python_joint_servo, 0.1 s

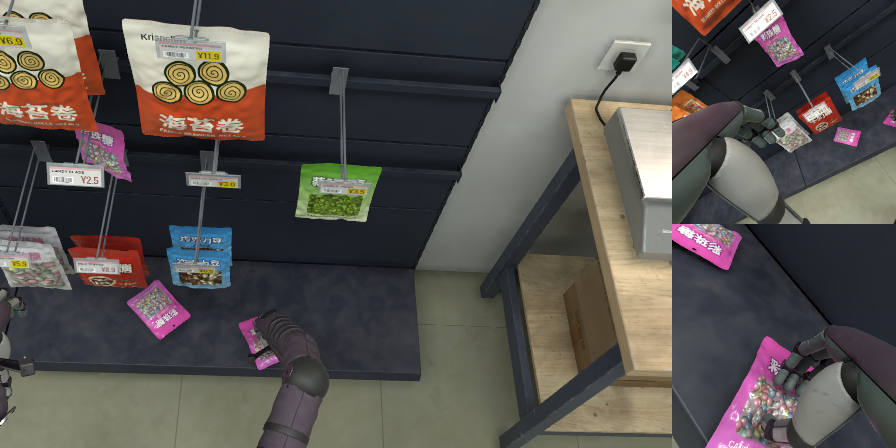R joints 17 69 6 76 31 1 -76, 676 -233 17, 0 0 -100, 92 39 1, 35, tips 15 17 139, 21 67 140, 4 67 140, -13 68 136, -27 71 121. L joints -42 -12 17 81 -41 104 44, 320 172 860, 0 0 -100, -100 -9 0, 114, tips 15 24 137, 21 -109 141, 4 -109 140, -13 -110 136, -28 -111 118. Torso joints 18. Camera -78 -208 1960, 51 -11 -85, -1 -99 12
right.servo_j([0.292, 1.200, 0.102, 1.335, 0.542, 0.025, -1.325])
right.gripper.move(0.035)
right.move_thumb(0.015, 0.017, 0.139)
right.move_index(0.021, 0.067, 0.140)
right.move_middle(0.004, 0.067, 0.140)
right.move_ring(-0.013, 0.068, 0.136)
right.move_little(-0.027, 0.071, 0.121)
left.servo_j([-0.732, -0.217, 0.299, 1.414, -0.708, 1.818, 0.775])
left.gripper.move(0.114)
left.move_thumb(0.015, 0.024, 0.137)
left.move_index(0.021, -0.109, 0.141)
left.move_middle(0.004, -0.109, 0.140)
left.move_ring(-0.013, -0.110, 0.136)
left.move_little(-0.028, -0.111, 0.118)
torso.move(0.018)

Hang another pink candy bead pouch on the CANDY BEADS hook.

right.servo_j([0.229, 1.200, 0.035, 1.368, 0.702, -0.149, -1.193])
right.gripper.move(0.036)
right.move_thumb(0.016, 0.016, 0.140)
right.move_index(0.021, 0.068, 0.141)
left.servo_j([-0.733, -0.215, 0.299, 1.412, -0.708, 1.819, 0.774])
